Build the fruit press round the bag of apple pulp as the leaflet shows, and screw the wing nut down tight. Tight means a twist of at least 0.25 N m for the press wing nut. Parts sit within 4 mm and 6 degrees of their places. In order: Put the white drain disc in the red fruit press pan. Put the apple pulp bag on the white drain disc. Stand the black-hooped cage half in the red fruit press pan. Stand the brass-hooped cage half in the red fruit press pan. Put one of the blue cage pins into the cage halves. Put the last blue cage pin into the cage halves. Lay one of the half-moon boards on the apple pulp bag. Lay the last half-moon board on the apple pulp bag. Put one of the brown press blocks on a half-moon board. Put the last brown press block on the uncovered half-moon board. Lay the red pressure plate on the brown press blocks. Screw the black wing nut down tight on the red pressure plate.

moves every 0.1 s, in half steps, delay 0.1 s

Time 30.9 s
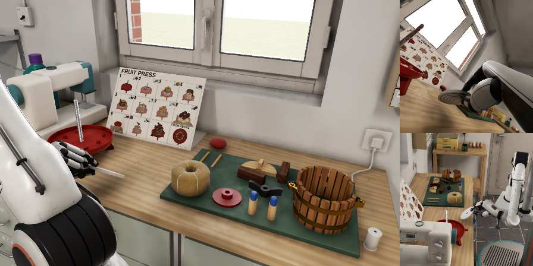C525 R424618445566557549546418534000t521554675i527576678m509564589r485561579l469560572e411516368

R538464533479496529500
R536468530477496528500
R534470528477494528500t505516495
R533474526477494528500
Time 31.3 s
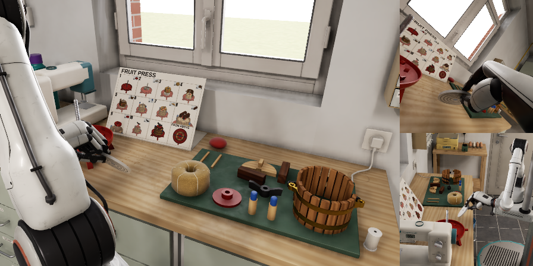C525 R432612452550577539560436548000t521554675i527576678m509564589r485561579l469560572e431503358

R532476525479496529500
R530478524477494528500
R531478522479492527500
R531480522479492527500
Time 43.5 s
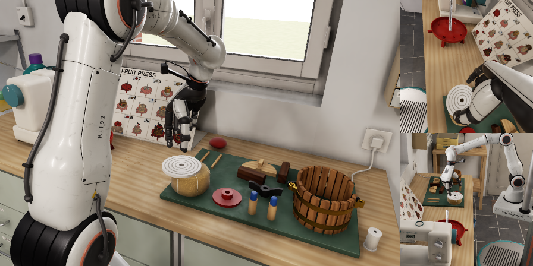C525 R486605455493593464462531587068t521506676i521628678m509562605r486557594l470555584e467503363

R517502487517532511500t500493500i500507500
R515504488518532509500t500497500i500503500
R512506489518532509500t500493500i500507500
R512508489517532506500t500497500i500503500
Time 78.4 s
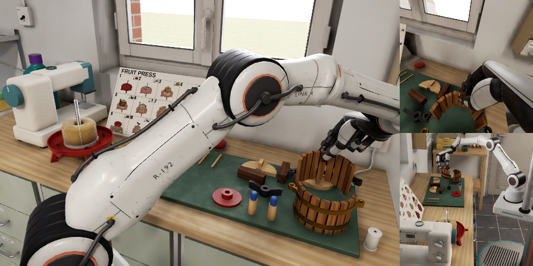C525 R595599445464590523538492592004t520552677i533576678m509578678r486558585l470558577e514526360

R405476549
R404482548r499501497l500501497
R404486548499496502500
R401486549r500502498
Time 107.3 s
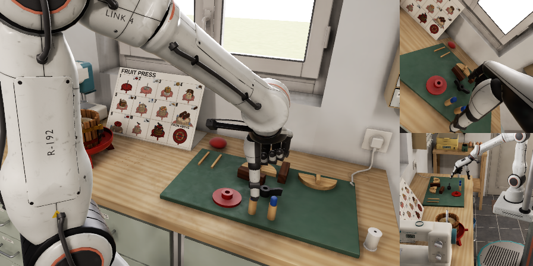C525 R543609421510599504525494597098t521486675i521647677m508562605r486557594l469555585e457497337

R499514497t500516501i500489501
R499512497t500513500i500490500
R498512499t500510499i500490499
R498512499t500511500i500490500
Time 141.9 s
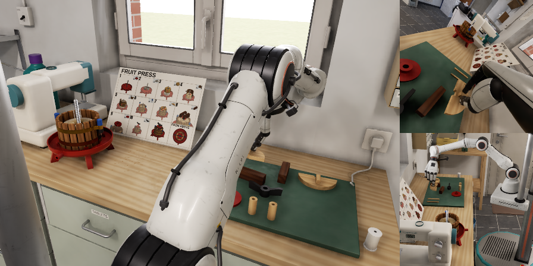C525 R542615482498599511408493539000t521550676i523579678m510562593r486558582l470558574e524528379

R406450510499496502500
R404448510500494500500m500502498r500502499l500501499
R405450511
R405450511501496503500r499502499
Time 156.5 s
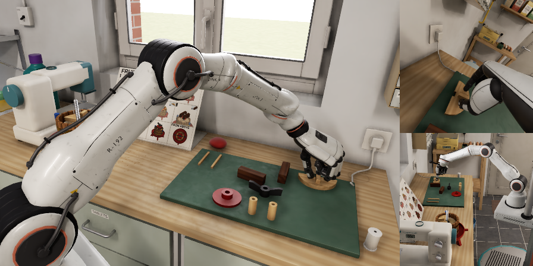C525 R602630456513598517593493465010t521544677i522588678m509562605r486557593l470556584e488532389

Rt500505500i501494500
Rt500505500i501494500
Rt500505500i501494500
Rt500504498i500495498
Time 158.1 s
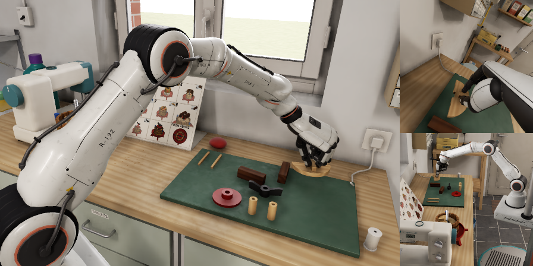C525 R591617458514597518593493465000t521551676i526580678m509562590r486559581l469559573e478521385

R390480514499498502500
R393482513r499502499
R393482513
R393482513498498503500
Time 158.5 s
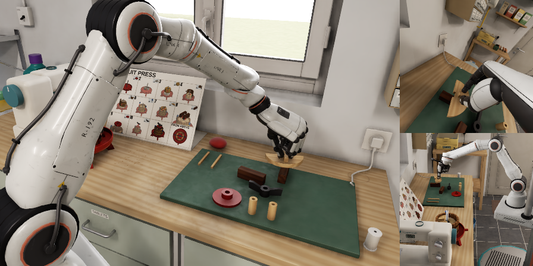C525 R568612461515597518594492466000t521552676i526580678m509564589r486561580l469559572e465512381

R393480513
R393482513499498502500
R393482513t506525491
R391480512498498503500
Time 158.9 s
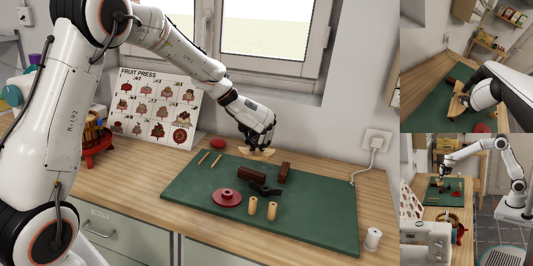C525 R544608464515597518594491467000t521552676i526580678m509564589r485561579l469559572e454506377

R393480513
R393482513500498504500
R393482513
R394482511499498502500
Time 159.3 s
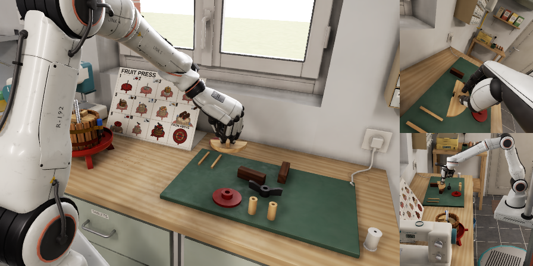C525 R521604468514597518595492468000t522551676i526580678m509564589r485561579l469559572e445503373

R393480513499496502500
R393480513
R393480513t507526491
R394482514500498504500
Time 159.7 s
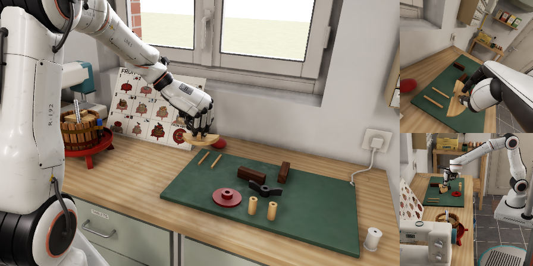C525 R497600471515597519595491470000t522551676i526580678m509564589r485561579l469559572e439502370

R395482512
R394480511499498502500
R393482513499496502500
R394482514
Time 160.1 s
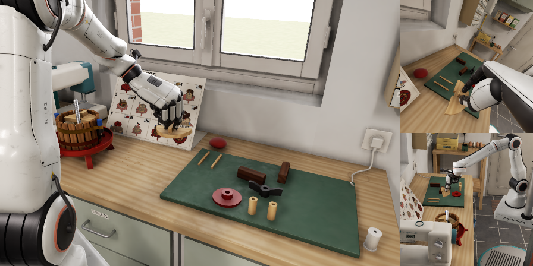C525 R474596474514597519595491471000t524551676i526580678m509564589r485561579l469559572e434502370

R394480514
R395480512
R393482513498498503500
R393482513
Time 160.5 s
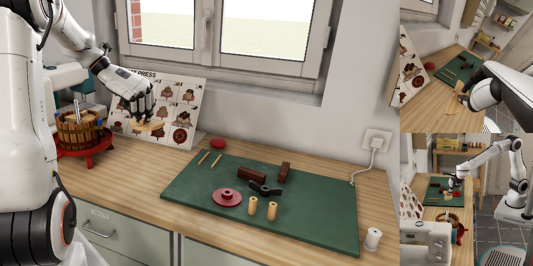C525 R451591477514597519595492471000t524551676i526580678m509564589r485561579l469559572e428503374

R394482514501496503500
R396484515
R393490516
R394496518499498502500
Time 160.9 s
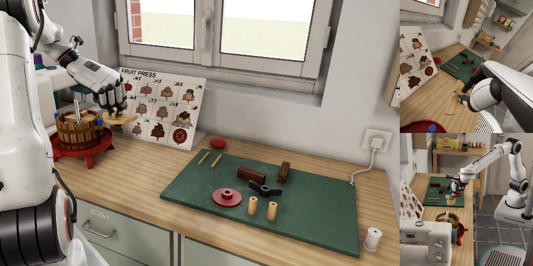C525 R427588481513597519596492473000t524551676i526580678m509564589r485561579l469559572e420507380

R396502519
R393506520
R396514522
R405518523
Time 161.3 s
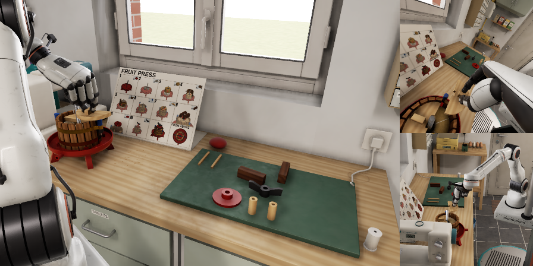C525 R404588486513597519596492473000t524551676i526580678m509564589r485561579l469559572e409515389

R423518518
R448512512
R473506505
hold
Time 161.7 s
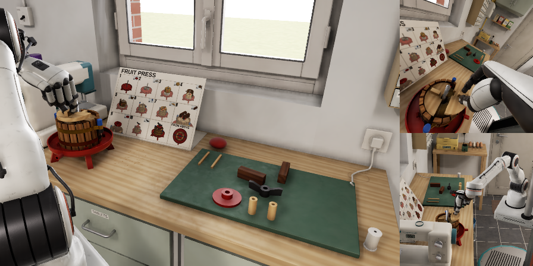C525 R389592489513597518596492473000t524551676i526580678m509564589r485561579l469559572e402522394

hold
R502498501
hold
hold
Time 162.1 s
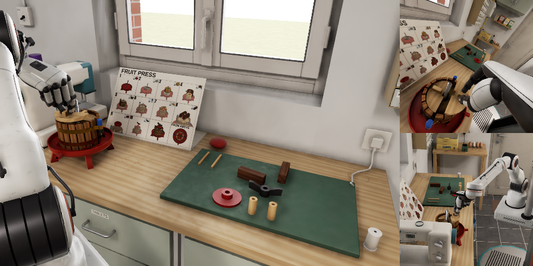C525 R389592490512597519596493474000t524551676i526580678m509564589r485561579l469559572e402522394

R502498497
hold
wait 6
R504498498
hold
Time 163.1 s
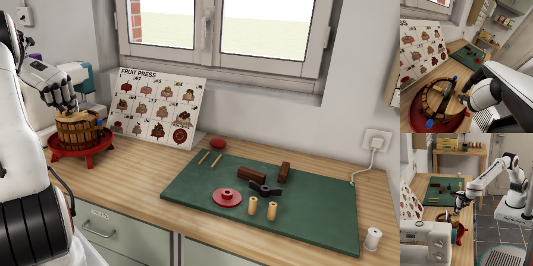C525 R389592490512597519596493474000t524551676i526580678m509564589r485561579l469559572e402522394

hold
hold
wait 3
R505506515499504502500
R507512530496508502500
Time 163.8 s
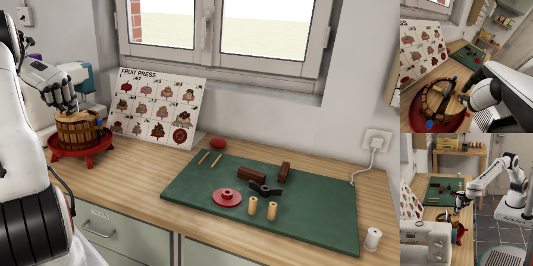C525 R389592491512598519596493473000t524551676i526580678m509564589r485561579l469559572e402523395

R507518526t506526490
R505518508
R502518497
R501520498
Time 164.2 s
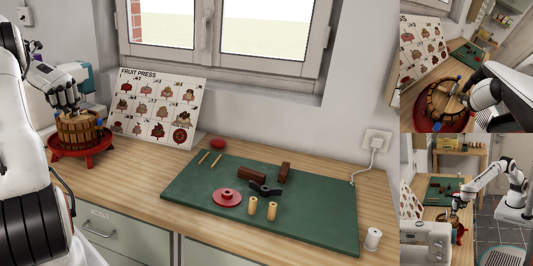C525 R390597494512598516595493470000t525551676i526580678m509564589r485561579l469559572e401527400

R501524498
R501524498
R503516499
hold
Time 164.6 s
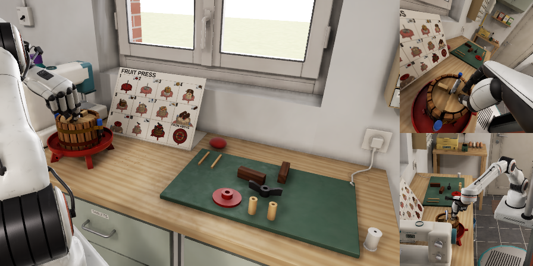C525 R390600494512598517595493470000t527552676i526580678m509564589r485561579l469559572e401528400

R503508502t502525491
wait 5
R503500502496498500500
R502492504492498502500
R504488505486494503500
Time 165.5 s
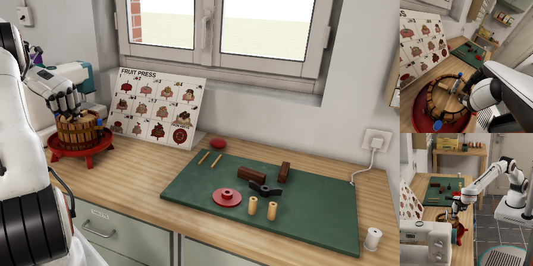C525 R390600494512598515596493471000t526552676i525580678m509564589r485561579l469559572e401529401

R504486505482492503500
R502488504480492502500
R502492504482492503500
R502496501489494503500
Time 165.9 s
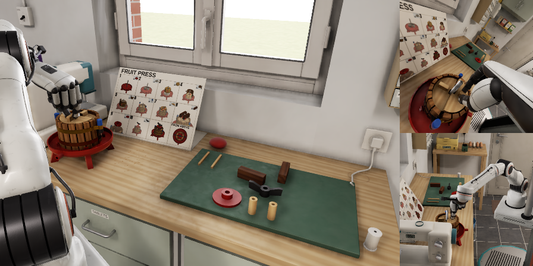C525 R390598495509600502597491478000t527551676i526580678m509564589r485561579l469559572e400535406

Rt501525491
R499496497
R501496498
hold
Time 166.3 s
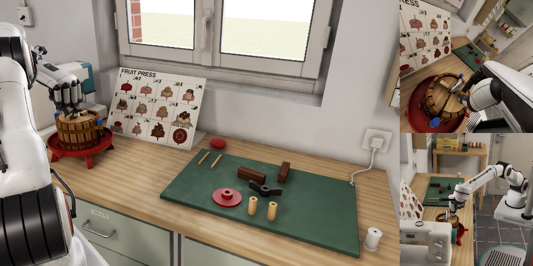C525 R390597495508600499598492480000t526551676i526580678m509564589r485561579l469559572e400535406

hold
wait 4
Rt500525491i502473489
hold
hold
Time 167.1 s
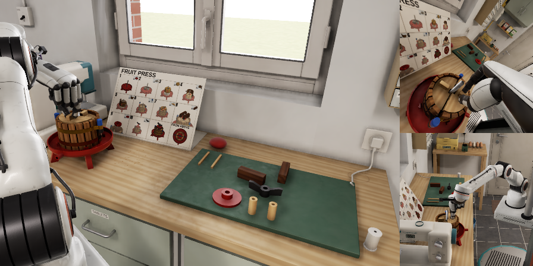C525 R390597495509600499598492479000t525551676i523580678m509564589r485561579l469559572e400535406

R502502497497500501500
R504508498494500499500
R506512499
R504514498
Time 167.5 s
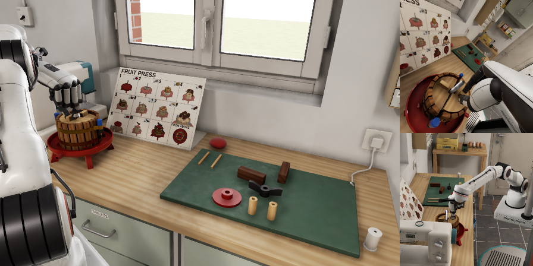C525 R390599495509600496597490480000t525551676i523580678m509564589r485561579l469559572e400537407

R502512497t500525491
R501510498
R502506497
R502502497
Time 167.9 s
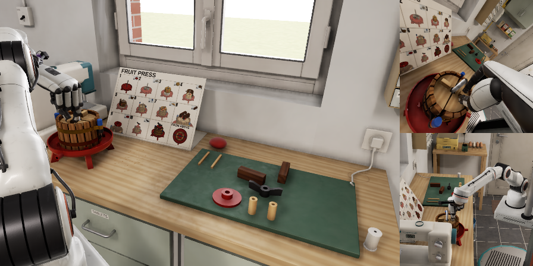C525 R390601495509600497597490480000t525551676i523580678m509564589r485561579l469559572e400537407

hold
Rt499525490
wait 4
R501500498499498502500
R503496499499496502500
R503496499500494500500t498525491i505473488
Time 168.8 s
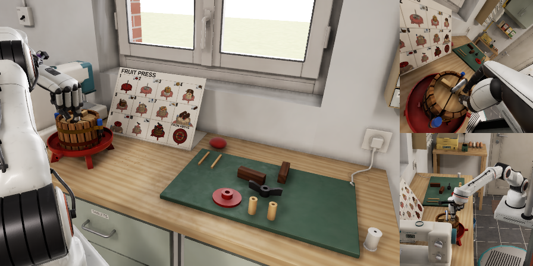C525 R390601495509600496598491481000t524551676i523580678m509564589r485561579l469559572e400537407

R503498499500494500500
R501500498500496500500
hold
hold
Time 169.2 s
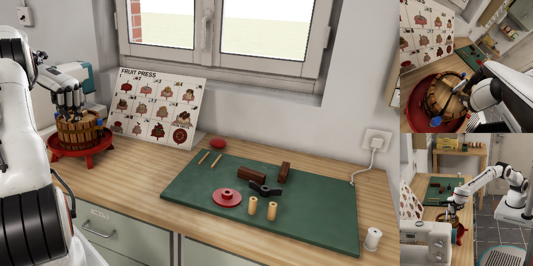C525 R391601495509600496598491484000t523551676i523580678m509564589r485561579l469559572e400536407

hold
hold
R500500496
hold
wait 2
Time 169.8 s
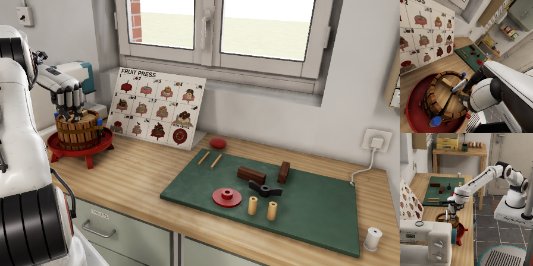C525 R391601495509600497598491484000t523551676i523580678m509564589r485561579l469559572e400536406

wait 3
R501502498500502500500
R501502498500506500500
R500502500500508500500
R500502500500510500500
hold
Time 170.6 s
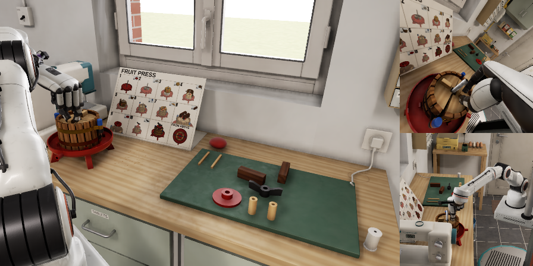C525 R391601495509600496597491479000t522551676i523580678m509564589r485561579l469559572e400539408

hold
hold
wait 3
R501498498
R502496497
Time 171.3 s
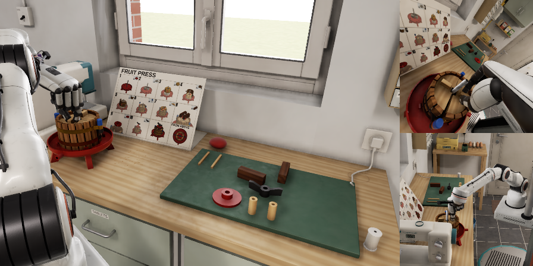C525 R390601496509600496597491477000t522551676i523580678m509564589r485561579l469559572e400540409

hold
hold
hold
hold
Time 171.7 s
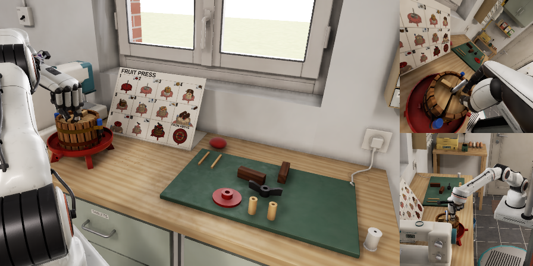C525 R390601495509600496597491477000t522551676i523580678m509564589r485561579l469559572e400539409

R504496498
hold
hold
hold
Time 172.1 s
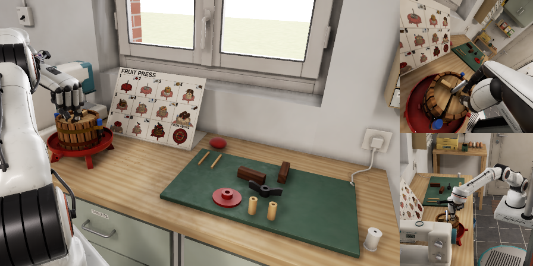C525 R391601495509600496597491477000t522551676i523580678m509564589r485561579l469559572e400539409

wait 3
R501498498500504500500
R501498498500508500500
R501498498500510500500
R502500497500510500500
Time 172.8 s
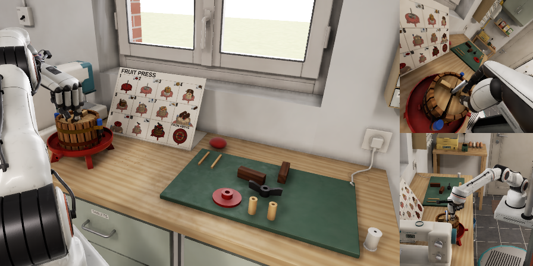C525 R391601496509600496596491474000t521551676i524580678m509564589r485561579l469559572e399542410

R502500497500510500500
R504500498500508500500
hold
hold
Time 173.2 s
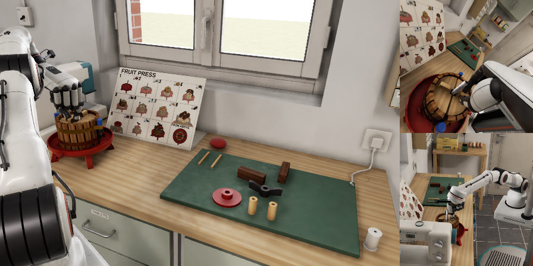C525 R391601496508600495594491467000t521551676i524580678m509564589r485561579l469559572e399546412

hold
hold
hold
R500500496
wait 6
Rt501513496i502486495
Rt500501500i500499500
Rt500499500i500501500
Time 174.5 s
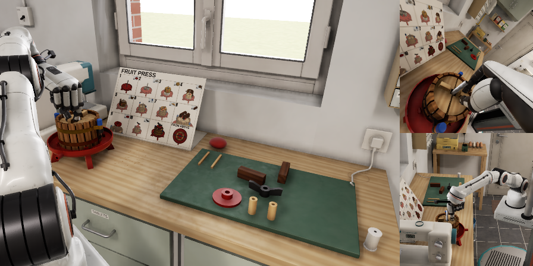C525 R391601496508600495594491467000t521550676i523580678m509564589r485561579l469559572e399546412

Rt500499500i500501500
Rt500498499i500501499
Rt500498499i500502499
Rt500492500i498510500m500497504r500497504l501498504
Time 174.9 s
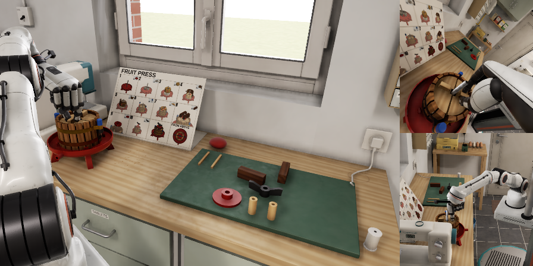C525 R391601496508600495594491467004t521548676i523582678m509564589r485561579l469559572e399546412

Rt500494500m500499505r500496505l500498504
Ri498506500m500499510r500497509l501498508
Rm500500508r500499507l501499506
R501486494506500499500i500499500m500500504r500500506
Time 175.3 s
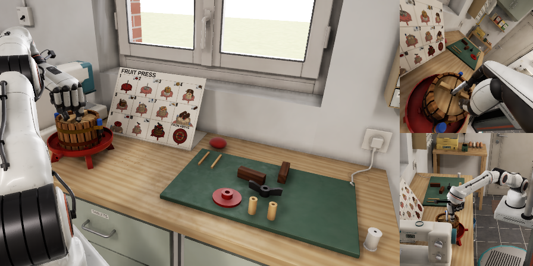C525 R391601496508600495594491467014t521542676i521592678m509562598r486557588l469556579e399546412

R499466490516496493500t500500501m500500503l500500502
R503446483520488494500m500500503r500500503l500500503
R513436475517478496500
R527440472510470499500t501500500i500501500m499500503r500500502
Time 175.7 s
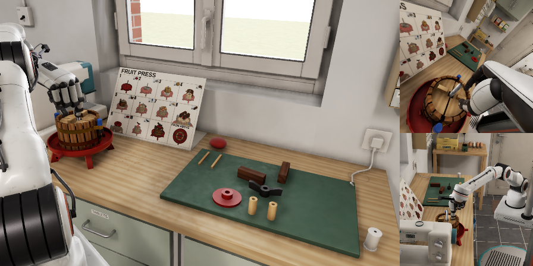C525 R391593494512599506596490473014t521541677i522591678m509561602r486557593l469556583e402529402

R536458473503464502500t500499500m499500503l501499501
R544476478500464504500t500497500i499503500
R555484485497464505500
R563486490496464507500t500496500i499504500
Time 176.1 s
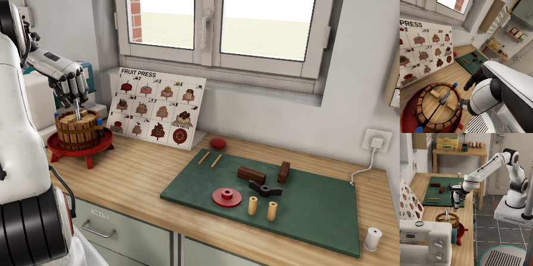C525 R399586490507599511600493499017t521539677i522594678m509561605r486557594l470555585e412512386

R570488494496466507500t500496500i500504500
R579490495494466506500
R590492495492466505500t501494500i500506500
R599494493492466502500t501497500i500503500
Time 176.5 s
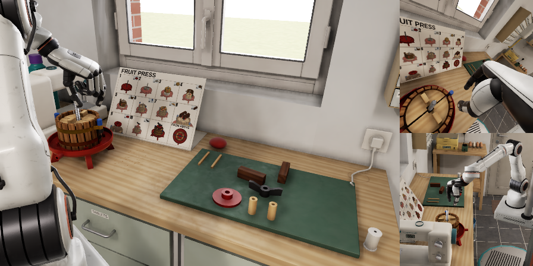C525 R415584489500600507597499526024t521535677i522598678m509562605r486557594l470555585e423504374

R606496489493470500500t500493500i499507500
R610500486493476496500t500497500i500503500
R613502486494480494500t500493500i500507500
R612506488493482493500t500498500i500502500
